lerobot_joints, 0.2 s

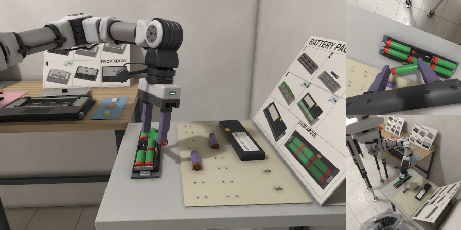R joints -65 97 88 112 73 90 97, 664 46 70, -13 -12 -98, -60 80 -1, 64. Torso joints 619. Camera 739 -548 340, -5 93 -35, 100 4 -2
{"j1.pos": -65.4, "j2.pos": 96.9, "j3.pos": 88.0, "j4.pos": 112.1, "j5.pos": 72.6, "j6.pos": 89.5, "j7.pos": 96.8, "grip.pos": 58, "t1.pos": 618.7}

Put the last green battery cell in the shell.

{"j1.pos": -71.3, "j2.pos": 96.6, "j3.pos": 87.5, "j4.pos": 121.2, "j5.pos": 80.3, "j6.pos": 89.7, "j7.pos": 116.4, "grip.pos": 54, "t1.pos": 618.7}
